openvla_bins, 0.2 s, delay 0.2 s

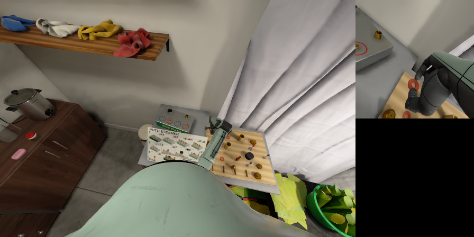R 273 87 982, -2 60 80, 14 -79 59, 15, tips 23 32 129, 24 79 131, 8 54 78, -13 50 69. Base. Camera 1767, 2 -60 -80

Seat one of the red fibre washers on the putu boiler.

92 117 139 128 127 126 0 128 128 128 128 128 128 128 128 128 128 128 128 128 128 128
